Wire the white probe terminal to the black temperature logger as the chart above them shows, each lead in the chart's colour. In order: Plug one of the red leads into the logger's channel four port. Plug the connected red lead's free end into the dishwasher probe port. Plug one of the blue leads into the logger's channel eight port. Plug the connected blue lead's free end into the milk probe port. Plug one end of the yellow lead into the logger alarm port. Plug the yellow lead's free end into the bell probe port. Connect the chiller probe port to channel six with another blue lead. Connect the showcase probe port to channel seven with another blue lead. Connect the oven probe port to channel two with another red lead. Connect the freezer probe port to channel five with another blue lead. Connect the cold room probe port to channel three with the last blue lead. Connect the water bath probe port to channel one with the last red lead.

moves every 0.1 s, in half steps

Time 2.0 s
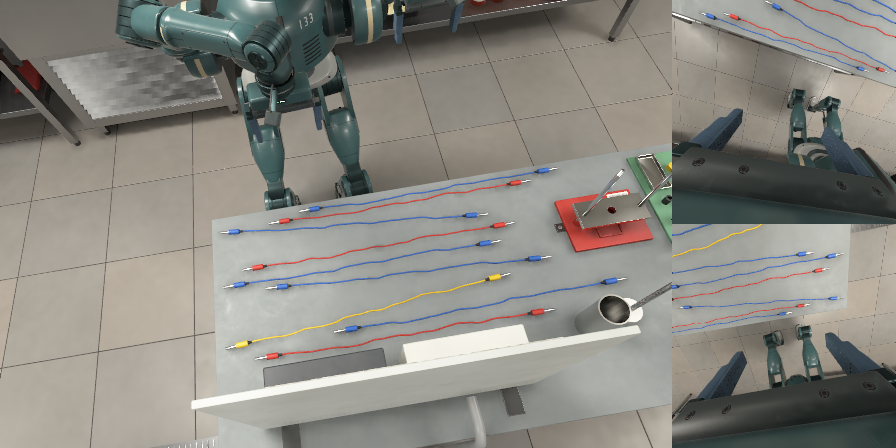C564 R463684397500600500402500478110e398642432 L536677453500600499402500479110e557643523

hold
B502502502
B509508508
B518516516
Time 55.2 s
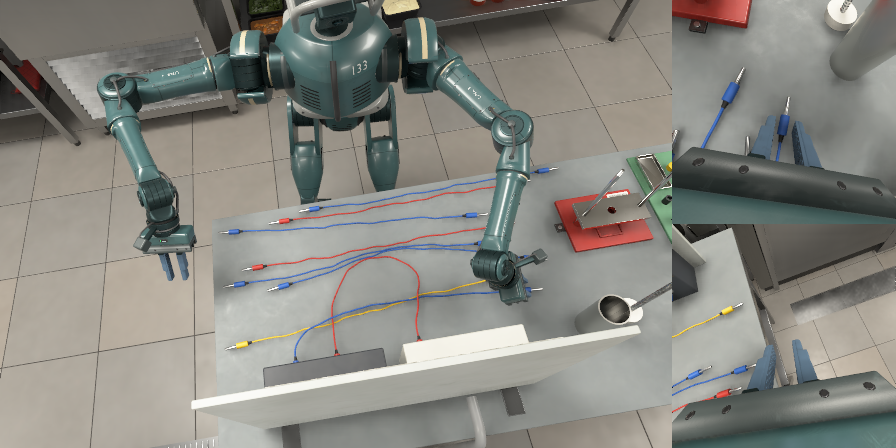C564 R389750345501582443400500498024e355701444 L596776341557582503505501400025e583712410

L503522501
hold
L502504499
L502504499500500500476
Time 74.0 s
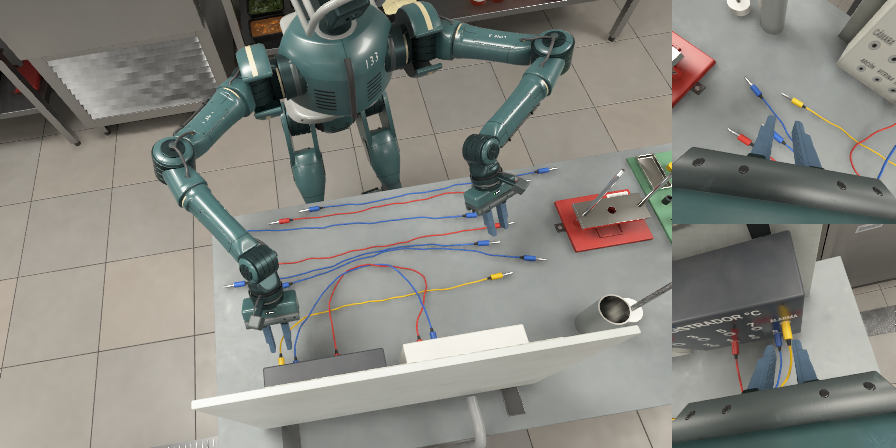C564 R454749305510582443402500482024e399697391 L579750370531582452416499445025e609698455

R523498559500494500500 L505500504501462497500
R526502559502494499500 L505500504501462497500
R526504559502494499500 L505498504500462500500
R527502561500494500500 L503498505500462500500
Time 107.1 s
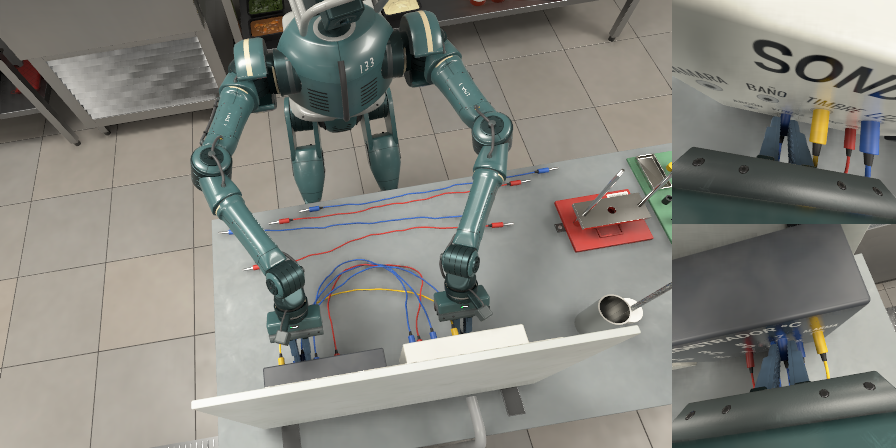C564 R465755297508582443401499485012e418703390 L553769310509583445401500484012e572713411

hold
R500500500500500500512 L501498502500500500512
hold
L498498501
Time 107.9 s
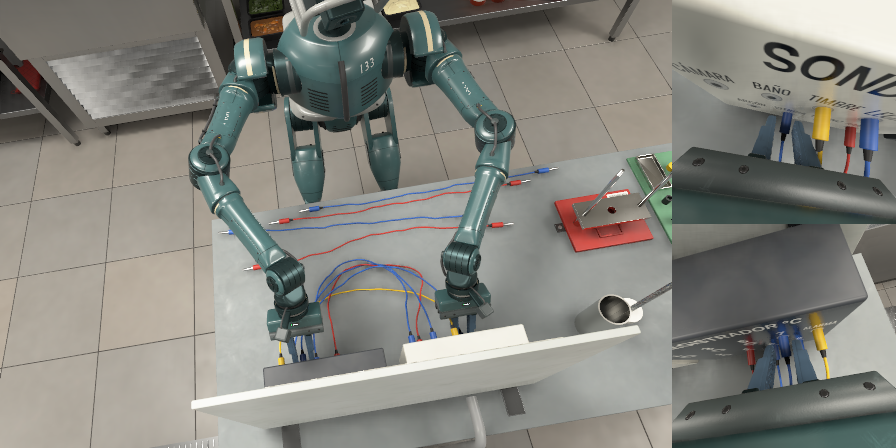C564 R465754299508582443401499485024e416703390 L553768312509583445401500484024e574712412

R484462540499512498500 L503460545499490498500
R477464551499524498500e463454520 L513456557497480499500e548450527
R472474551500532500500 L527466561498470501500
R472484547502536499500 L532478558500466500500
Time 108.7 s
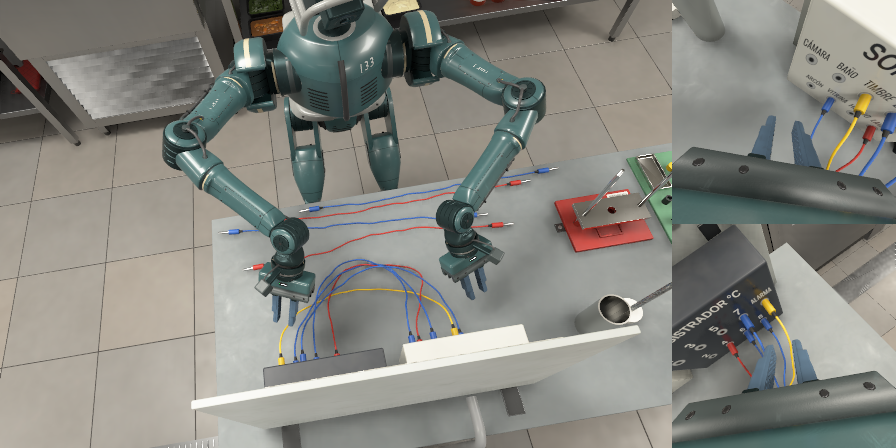C564 R454747318483581445405500530024e406690396 L563758335532582452417500444024e588699422

R472516547500538500500 L527504558502464499500
R474520550502538499500 L526508559502464499500
R474522550502538499500 L524510560500464500500
R474522550500540500500 L524510560500462500500
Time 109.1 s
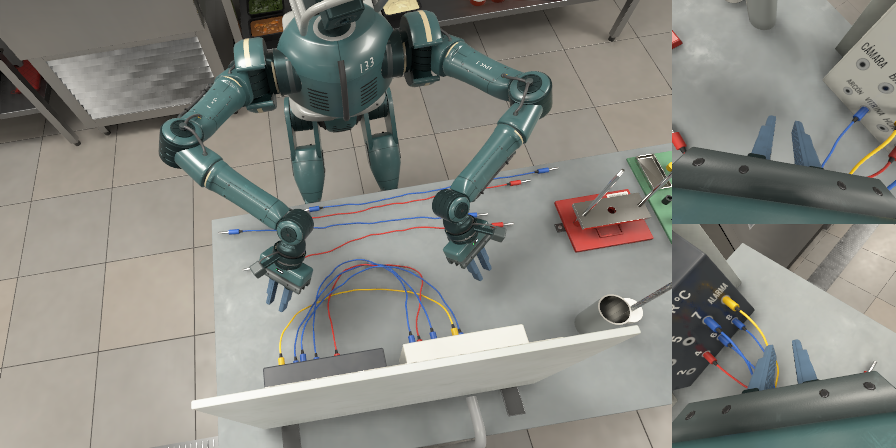C564 R448751329469582452417501555024e405689397 L569759347543582462434499425024e592698425

R474524550501540502500 L524510560500462500500
R475524552501538502500 L524510560502464499500
R475522552500538500500e500498500 L524510560502464499500
R475522552500538500500e498498501 L522510561502462499500
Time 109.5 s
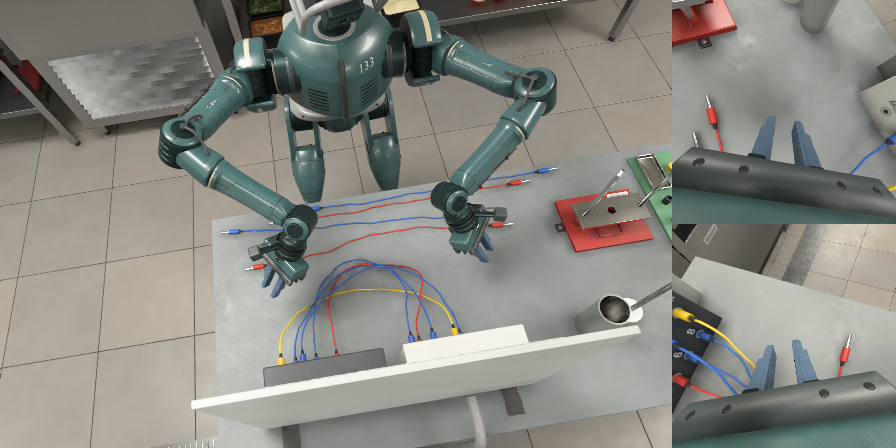C564 R442756339456582462435501576024e405689396 L573761360552581475457500410024e594698427

R475522552500538500500 L522512561501462502500
R476524554500540500500 L522512561501464502500
R478522553502538499500 L522510561500464500500
R478522553502538499500 L522510561502464499500
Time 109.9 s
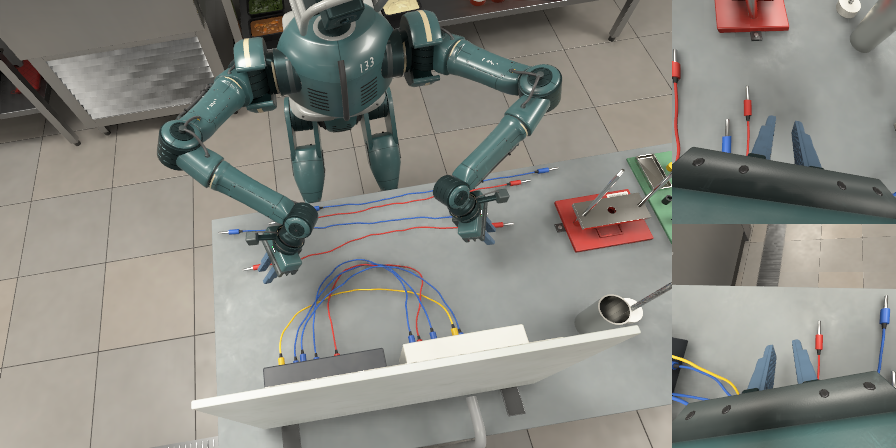C564 R437761350448582476459500591024e404690396 L578764373556582489482499402024e598699430

R478524553500538500500 L522510561502464499500
R477524551500538500500 L519510561502464499500
R480520544501532502500 L517508553500468500500e515502517
R485514534501526502500 L512506540500476500500e510498513
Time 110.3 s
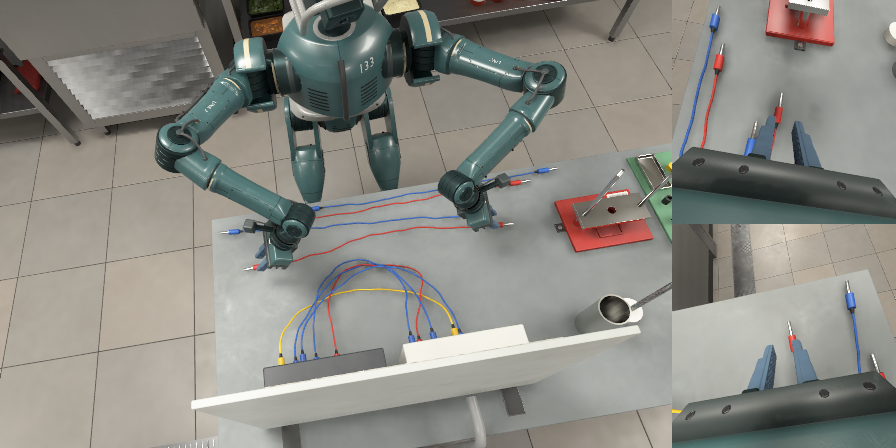C564 R433765360443582490483500599024e401693397 L582765385557582503506500400024e602700434

R493508520500514500500 L508502521500486500500
hold
L500500500
hold
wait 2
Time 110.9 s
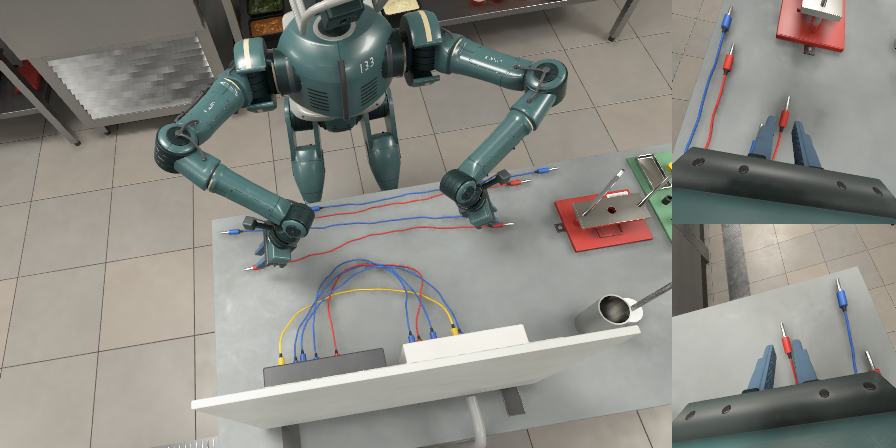C564 R432766362443582492487500599024e401694397 L583766386557582505510500400024e602700435

R491532501502494499500 L513530499502506499500
R482560501502488499500 L524558497503512501500
R482564501 L522562498
R491544501500496500500 L512544500498504501500
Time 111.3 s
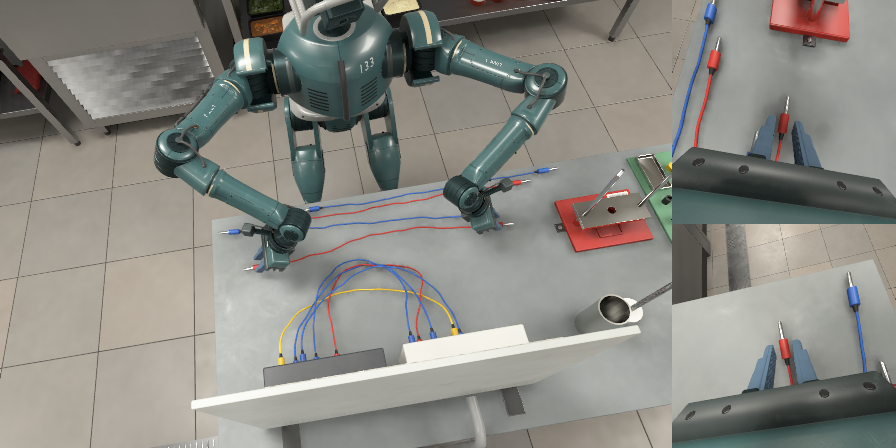C564 R430775362444582490482500598024e399698396 L586775386557582504505501400024e603704436

R497524499 L503522501
L501508502
L500504500
hold
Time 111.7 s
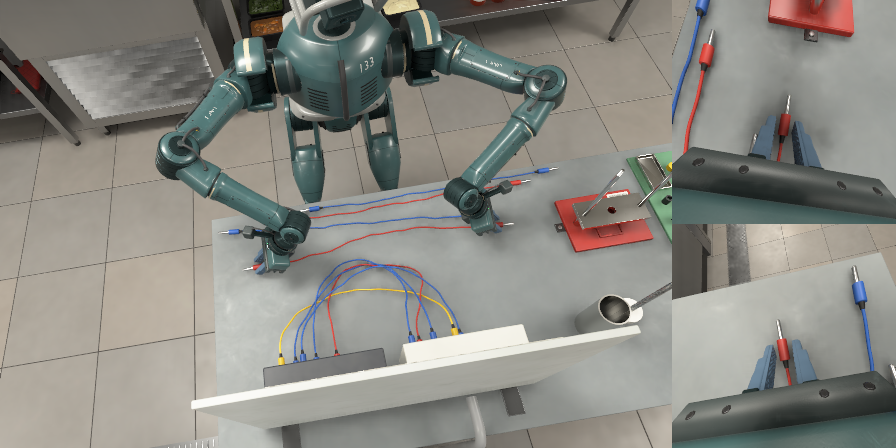C564 R429778362444582489481500598024e399699396 L587777386557582502504500400024e604705436

R500504500500500500476 L500504500503500501476
hold
R500504500
hold
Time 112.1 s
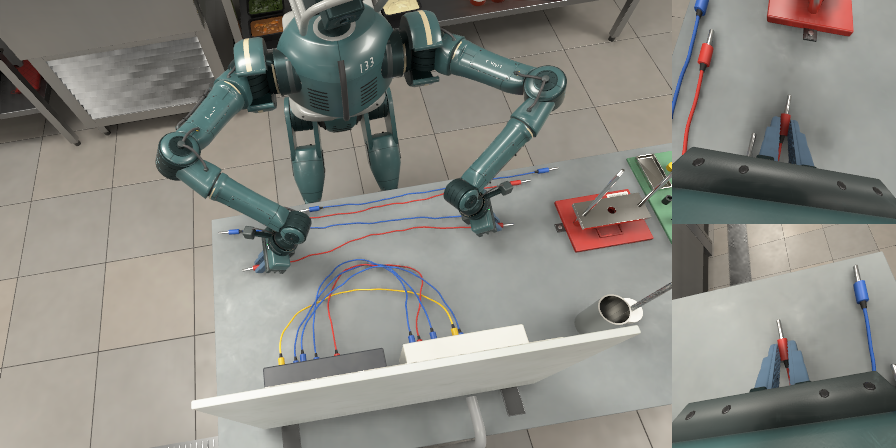C564 R429778362444582489481500598012e399699396 L587777386557582503504500400012e604705435

hold
hold
R502482496502498499500e502482503 L500484496500502500500
R506460487502494499500 L499462487500506500500
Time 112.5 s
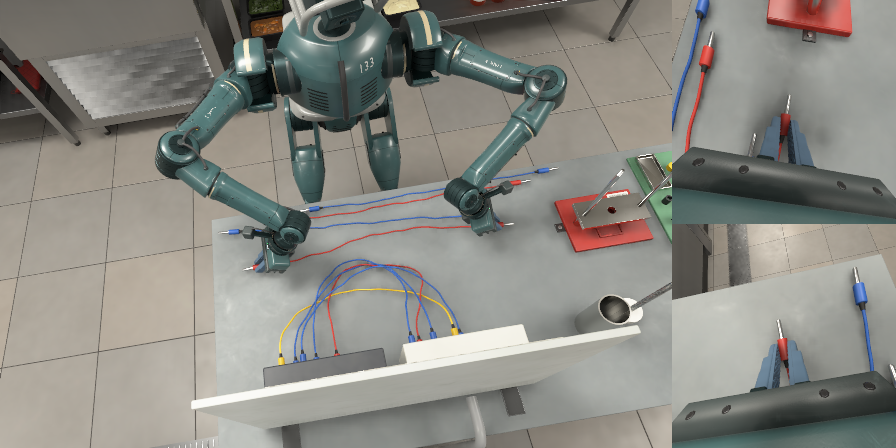C564 R430775361444582489480500598012e400698396 L587775385557582502503500400012e604705436

R512434470500486500500 L498436469500512500500
R517424453500480500500 L498426453500518500500
R521430430500474500500 L498432429500524500500
R527442415500468500500 L500444414500530500500
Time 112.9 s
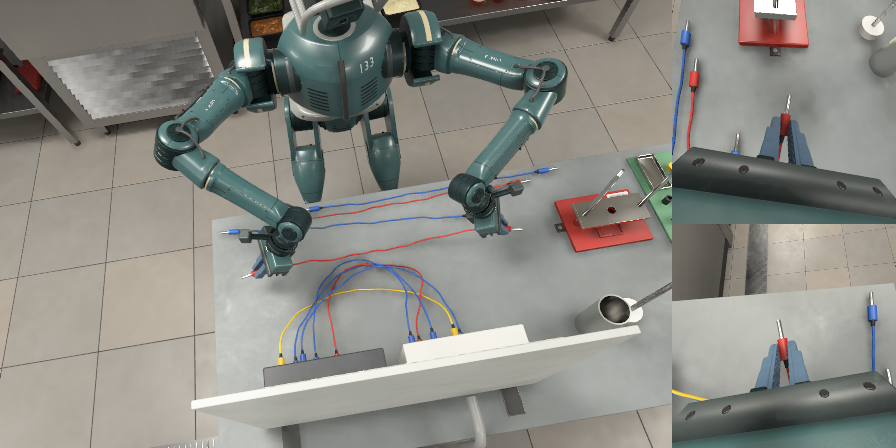C564 R433761350446582480465499594012e401692397 L586761374557582494489501401012e602699435

R535456417498464501500 L493458409500534500500
R540468430498462501500 L482468418497536499500e471480475
R548484451498462501500 L467482436497536499500e476486479
R552496467500462500500 L457494451498536501500
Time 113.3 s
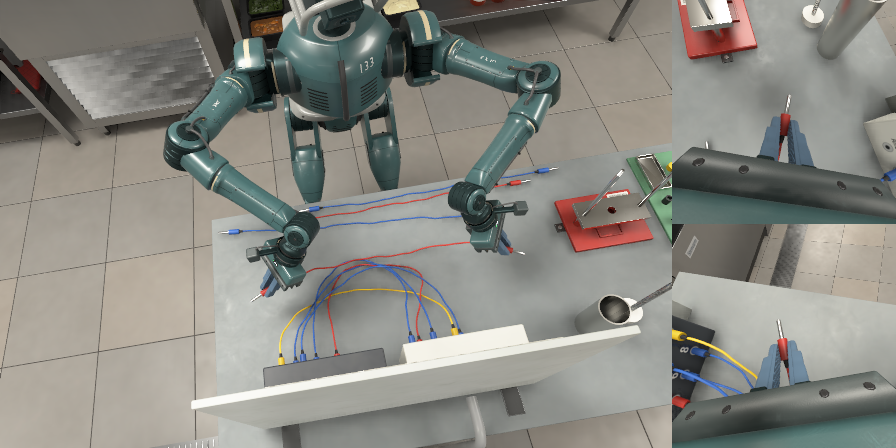C564 R442756337453582466441500581012e408690395 L581755358554582480464501407012e596696430

R558502475500462500500 L451504459501538502500
R559504477500462500500 L449504460500538500500
R558504480500462500500 L447502461500538500500
R558504480499462498500 L447502461499536503500
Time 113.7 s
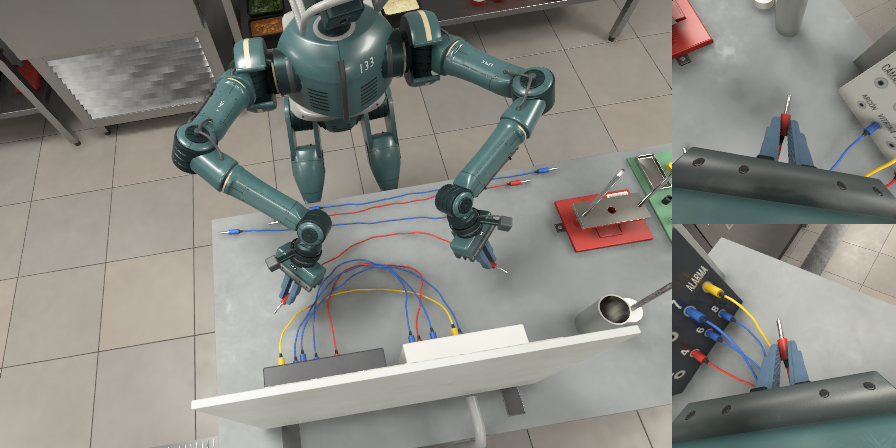C564 R455756332464582455421499562012e412691394 L571756350546582466440501420012e593696426

R557504478499462498500 L447502461499536503500
R558504480500462500500 L447502461500536500500
R558502480500462500500 L448504463500536500500
R558502480500462500500 L448504463500536500500
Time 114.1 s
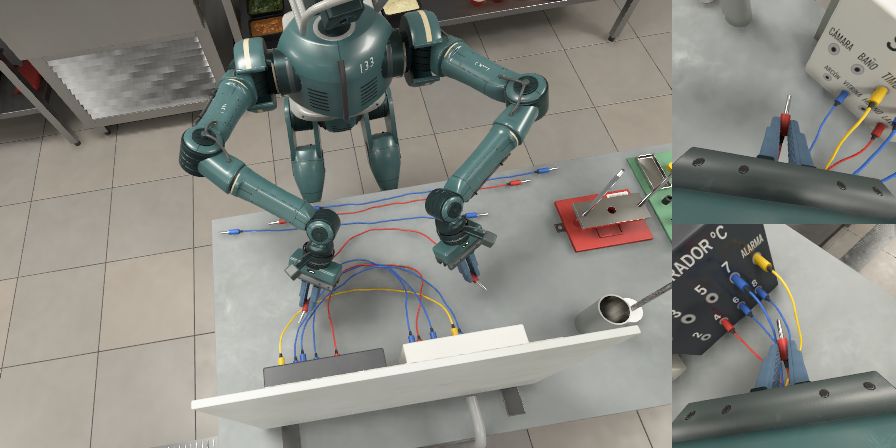C564 R467757328478582447407499538012e415692393 L560757342535583456421501438012e589697423

R561504481500462500500 L446502464501538502500
R561504481500462500500 L445502462501538502500
R560504479499462498500 L447504461500536500500
R559506477499462498500 L448506459500536500500
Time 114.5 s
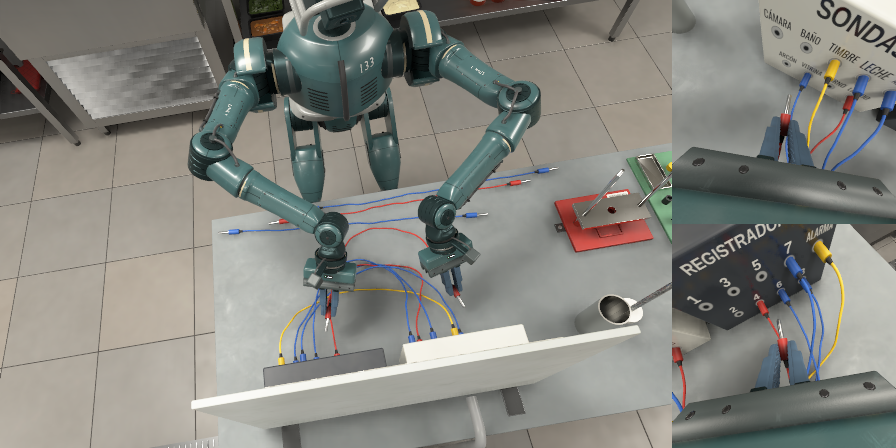C564 R480758324494582443401500511012e419694391 L548758334522583449408501462012e585699419

R562510471500462500500 L447510453498536501500
R561518466500464500500 L451518448498536501500
R551538468500472500500 L464538454500528500500
R533556474500480500500 L478556467500516500500
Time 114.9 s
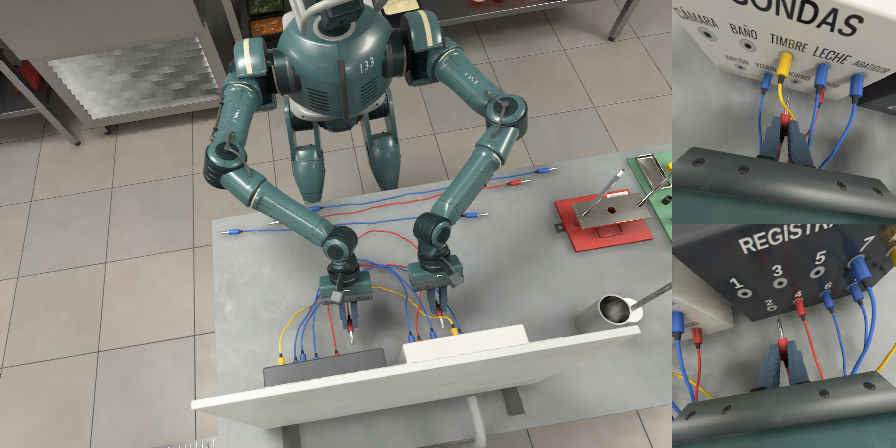C564 R491763317507582443401499488012e426700390 L539763324510583445401501483012e578704415

R516552476 L490550476498508501500
R505534481 L500532479
R500514488 L502512487500500500500
R500504496
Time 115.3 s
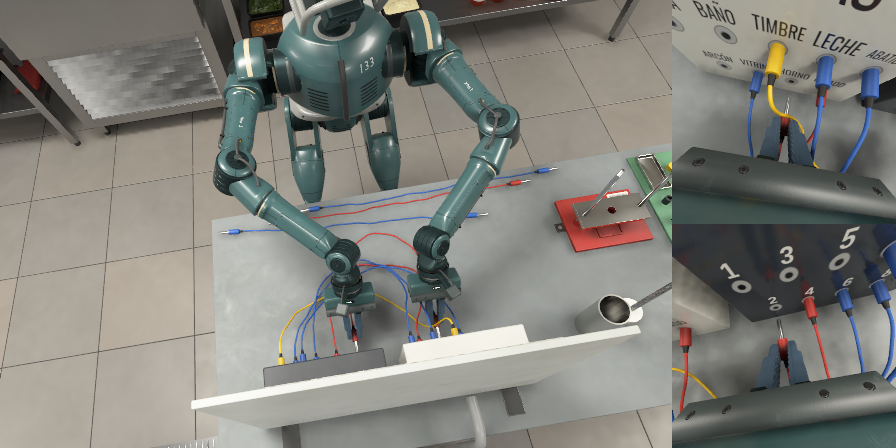C564 R492769314508582443401500485012e430706389 L539769321509583445401501485012e575709412

L500500500
hold
R500500500
R503500494502498499500 L504500491500498500500
R504500486504498500500 L505500481
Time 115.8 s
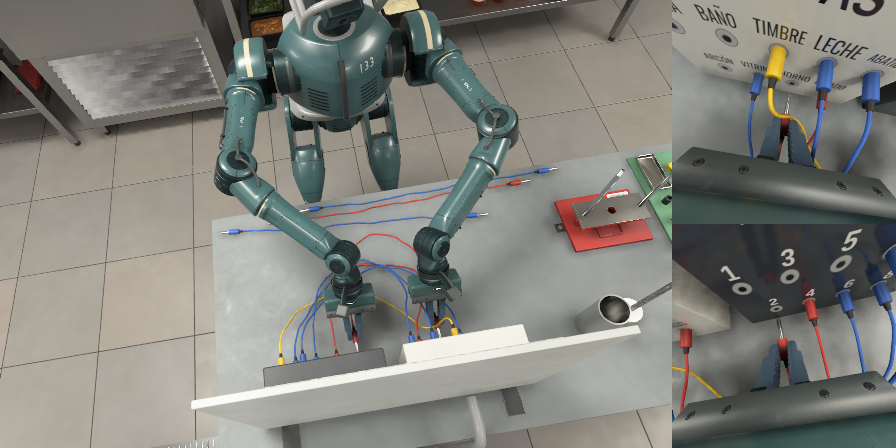C564 R493770313509582444401500485012e430706389 L539769319509583445401501484012e575709412

R505502481 L505500476
R506500478 L505500476
R504498475 L503498473
R504500472 L503500470
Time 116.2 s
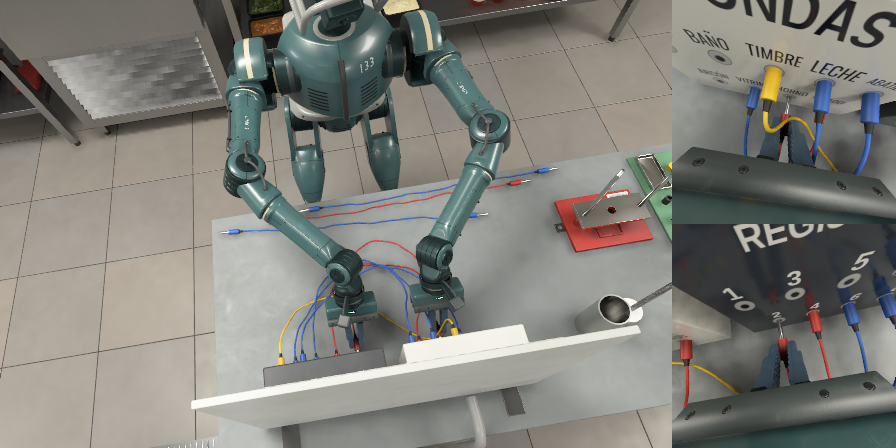C564 R493770308508583445401500485012e434709389 L540769314509583445401500484012e571710410

R505500469 L507500468
R506500466 L508500465
R507500461 L506498459497500499500
R507500461 L507496457
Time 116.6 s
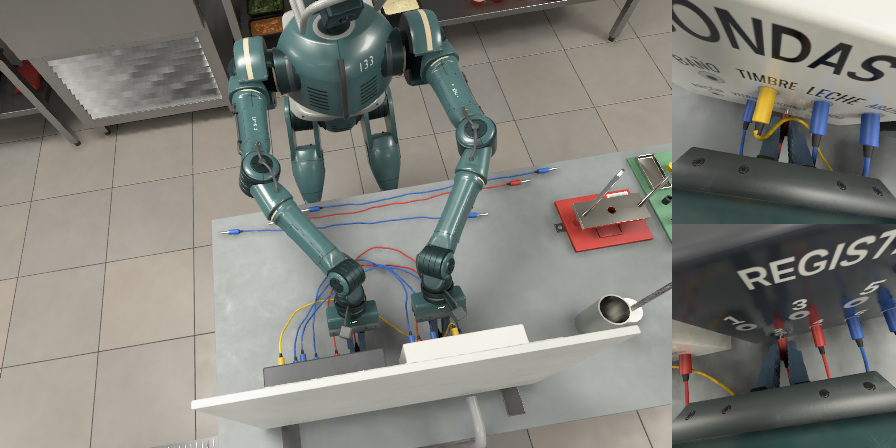C564 R494770303508584446401500485012e442713389 L541770309510584446401501483012e564713408

R506500466 L507496461
hold
hold
R503498494 L504496491
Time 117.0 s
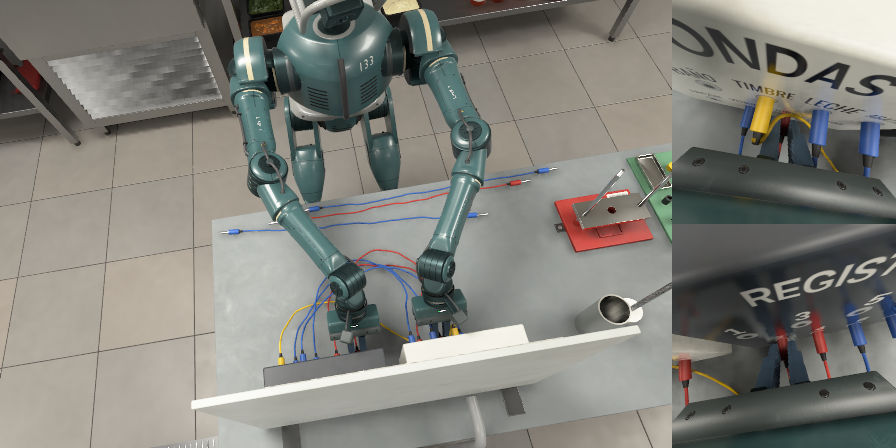C564 R494770302508584446401500485012e446715390 L541770308510584446401501483012e561714407

R501500502 L501498502
R502500503 L500498504
R501500502497500499500
hold
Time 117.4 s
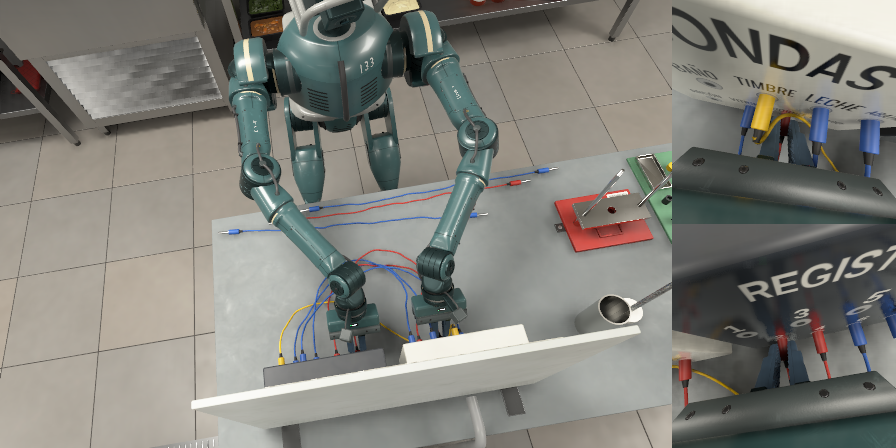C564 R494770302508583444401500485012e442713389 L541770308510582444401501483012e564713408

hold
R501500502500500500512 L501498502503500501512
hold
hold
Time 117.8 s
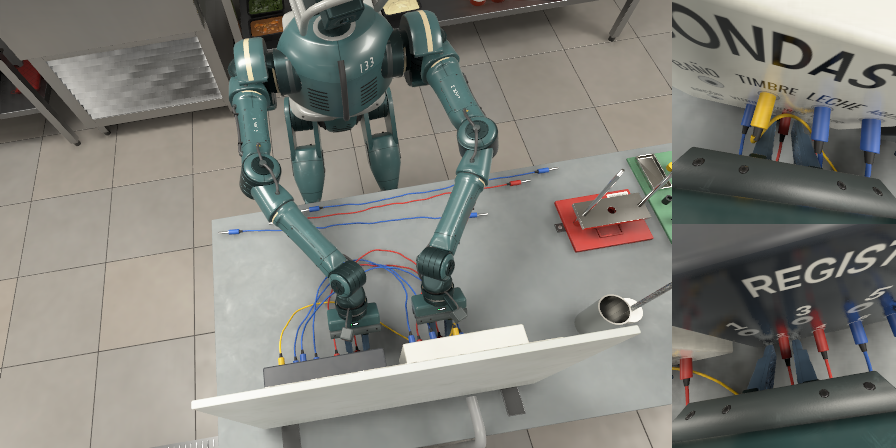C564 R495770302508583444401500485024e442713389 L541770309510583445402501483023e564713408

hold
R498496501 L499494503
R497484511 L497484511
R492470526500502500500 L497472523
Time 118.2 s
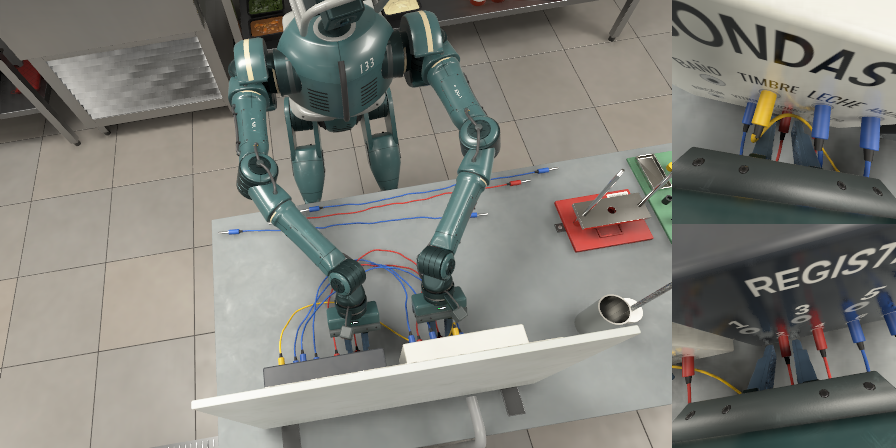C564 R494768303508583445401500485024e441711389 L541769310510583446401500483023e565712408

R472460544500512500500 L503458540500494500500
R453458558499522498500e432434503 L510446557497486499500
R437466563499532498500e432438507 L517462564498478501500e549452524
R429478560500538500500 L526482564500472500500
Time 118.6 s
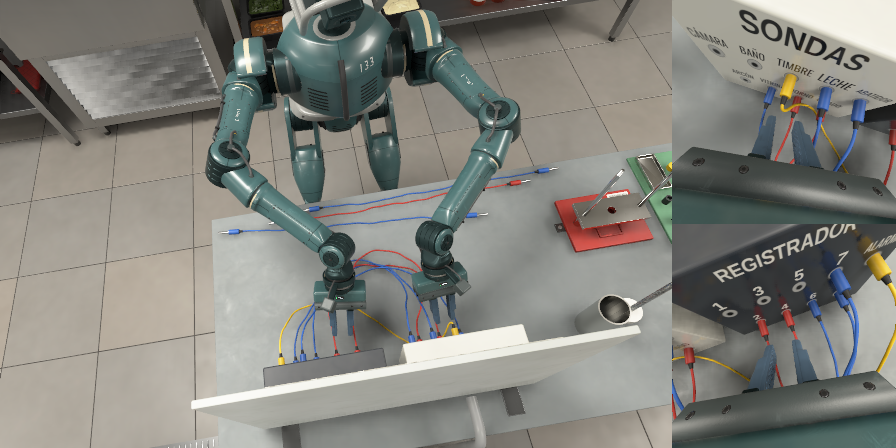C564 R484760315499582443400500503024e427699390 L543760321516582445404500471024e575704413

R428484559500540500500 L528490563500468500500
R428486559500540500500 L529490564500466500500
R431490559500540500500 L528494563500466500500
R432496561500540500500 L525498562502468499500
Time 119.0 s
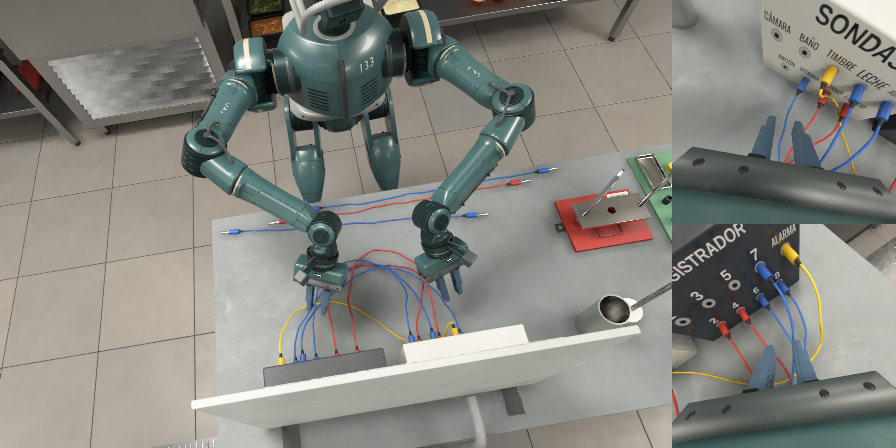C564 R469758328483582445405501530024e417692392 L549758334529582450414499450024e581698417

R434502562501540502500 L523502563502468499500
R439504562501540502500 L521504564502466499500
R441508562501540502500 L521510564500466500500
R439510562500542500500 L520510562500468500500
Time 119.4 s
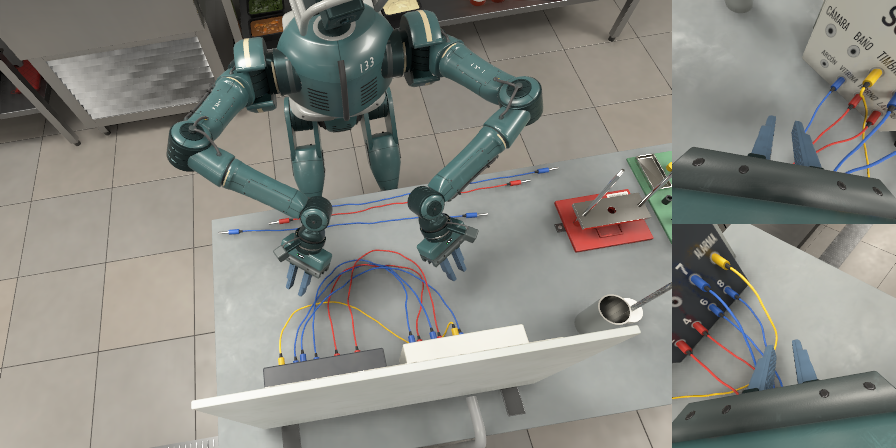C564 R456759341468582452417500556024e410690395 L554759347540582458428499431024e585697420

R440512563500540500500 L520510562502468499500
R440510563500540500500e475492512 L520510562503468501500
R441510562503540501500 L520512565503466501500
R442510564503540501500 L520510565500466500500
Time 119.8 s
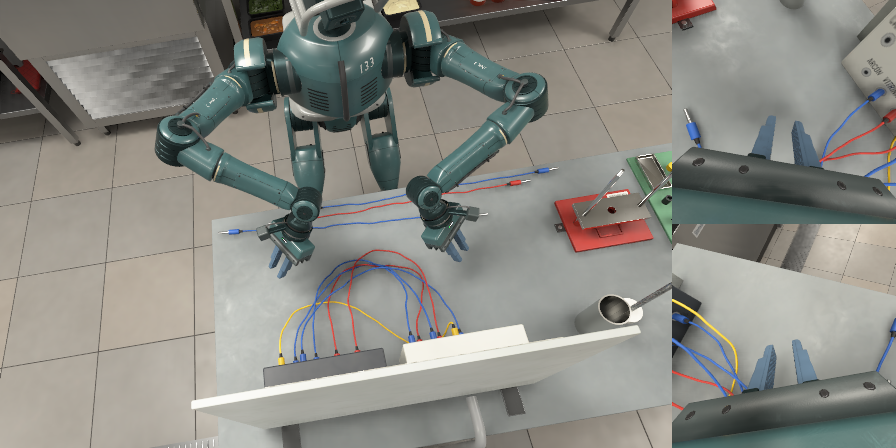C564 R444761354456582463436500577024e403688397 L558761361548582469446500416024e588697423

R442510564500540500500 L519510563500468500500
R442508564500540500500 L519510563502468499500e513496511
R442510564501540502500 L520510565502466499500
R442510564501540502500 L517508564502466499500
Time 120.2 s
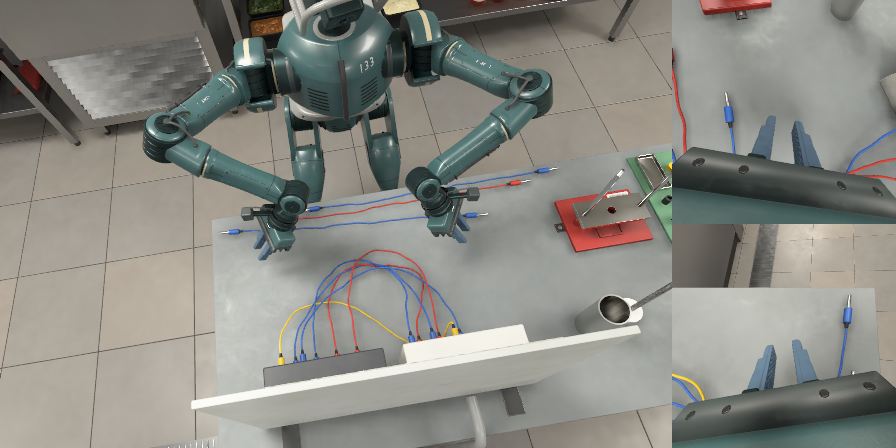C564 R432763367447582477461501592024e396689400 L562763374554582481468499405024e591696425

R443510566500540500500 L517510564500468500500
R445508565500540500500 L517510564500468500500
R445510565503540501500 L517510564502468499500
R446510562503538501500 L516508563502468499500
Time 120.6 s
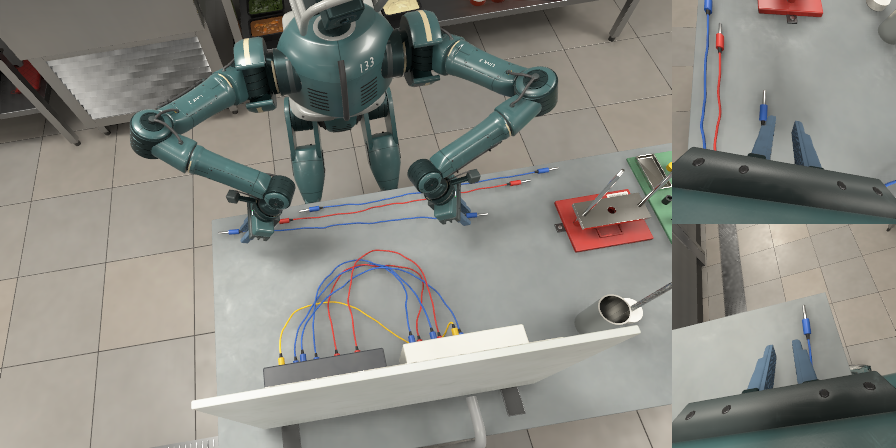C564 R420765381443582494489500599024e386691405 L565765388557582494490500400024e595698428

R455508554500532500500e461506528 L514508555500472500500
R467506543500526500500e474500522 L510506541500478500500
R481502523e485502514 L506504522
L502500508
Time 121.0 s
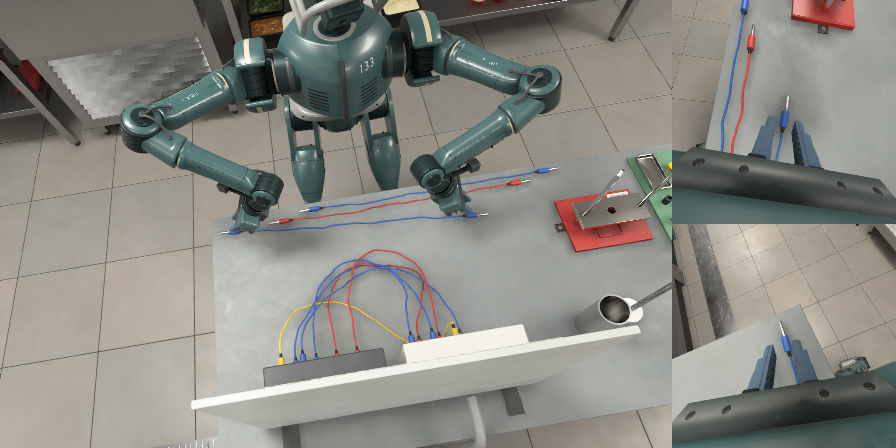C564 R414766388443582502504500600024e380692410 L567766395557582501503499400024e598699430

R500500500500500500500
hold
R498506501 L502504499
R489532502500490500500 L511530496
